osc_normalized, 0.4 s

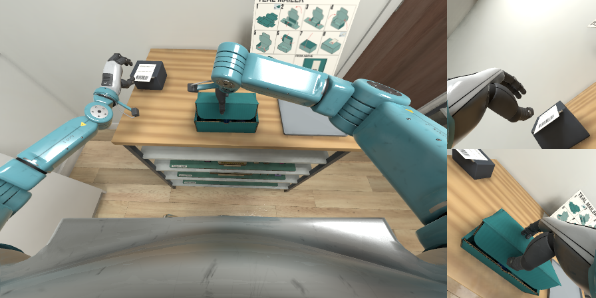R 521 0 120, -6 0 -100, 100 -2 -6, 69, tips 19 18 125, 21 102 125, 3 103 125. L 660 346 147, 86 -5 -50, -50 3 -86, 34, tips 15 -22 124, 21 -71 125, 4 -71 125. Base. Head 0 62. Camera 131 0 526, 47 0 -88, 0 -100 0

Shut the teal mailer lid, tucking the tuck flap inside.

[-0.006, 0.000, -0.021, -0.003, -0.054, 0.003, -0.12, 0.000, 0.000, 0.000, 0.000, 0.000, 0.000, 0.000, 0.000, 0.000, 0.000, 0.000, 0.000, 0.000, 0.000, 0.000, 0.28, 0.000, 0.000, 0.000, 0.000, 0.000, 0.000, 0.000, 0.000, 0.000, 0.000, 0.000, 0.000, 0.000, 0.000]
